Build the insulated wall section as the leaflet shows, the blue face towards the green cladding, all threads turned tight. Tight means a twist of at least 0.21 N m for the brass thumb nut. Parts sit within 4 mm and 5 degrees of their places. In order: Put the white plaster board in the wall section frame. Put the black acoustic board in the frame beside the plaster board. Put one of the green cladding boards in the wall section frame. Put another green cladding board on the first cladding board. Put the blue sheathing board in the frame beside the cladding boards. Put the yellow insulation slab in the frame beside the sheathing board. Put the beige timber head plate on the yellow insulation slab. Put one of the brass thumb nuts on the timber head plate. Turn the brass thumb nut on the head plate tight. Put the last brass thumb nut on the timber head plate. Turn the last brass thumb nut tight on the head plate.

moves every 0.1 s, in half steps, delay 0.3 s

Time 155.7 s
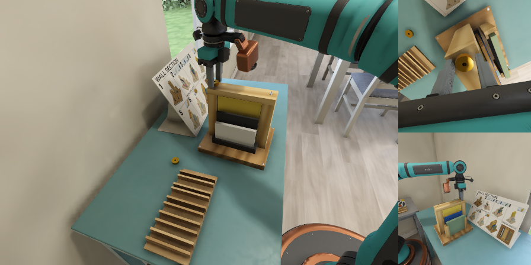C542 R509583402500600500564500577035

R502496497500372500500
R502496497500366500500
R502496497500364500500
R501498498502364501500
R501498498502366501500
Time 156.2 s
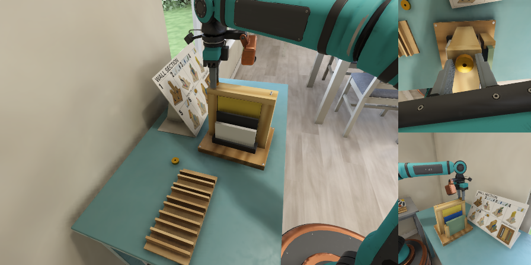C542 R509583402500600500505500600035

R500498496502366501500
R500496496503366499500
R500496496502366501500
R501496498500366500500
R501498498500366500500
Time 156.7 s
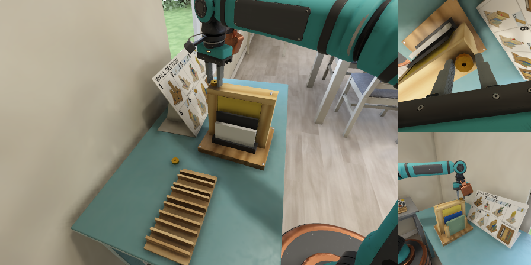C542 R508583402500600500418500557035

R501498498500364500500
R502498497502364501500
R502496497500364500500
R502496497500366500500
R501498498500366500500
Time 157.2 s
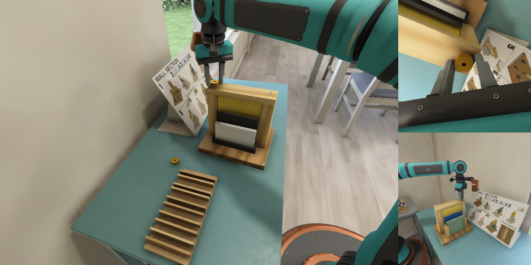C542 R508583402500600500408500461035

R501498498500368500500
R501498498500390500500
R500496496500422500500
R500496496499456502500
R502496497499480502483
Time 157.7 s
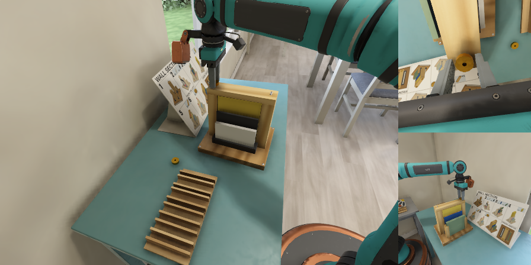C542 R509583402500600500482500402035

R501498498
R501498498500500500500
hold
hold
hold
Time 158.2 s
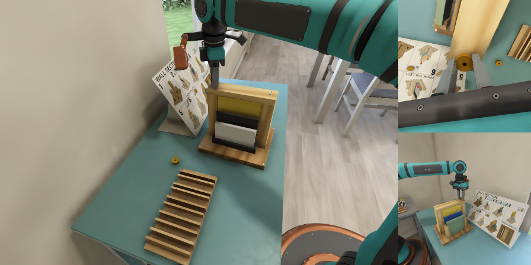C542 R508583402500600500510500400026

R501498498500546500500
R501498498500592500500
R501498498500628500500
R502498497500636500500
R502498497500638500500
R502498497500638500500
